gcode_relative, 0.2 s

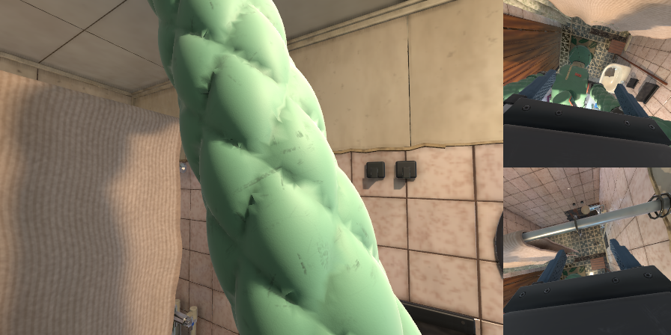R 546 -691 1973, 59 0 -81, 0 -100 0, 81. L 439 -72 2031, 0 0 -100, 0 -100 0, 110. Camera 107 -78 1758, 53 -85 5, -85 -53 0

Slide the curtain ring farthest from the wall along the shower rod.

T1 G91 G1 X-10.3 Y-0.1 Z11.8 A0.1 B-0.2 C0.0 S110.0
T2 G91 G1 X-0.4 Y-0.3 Z0.1
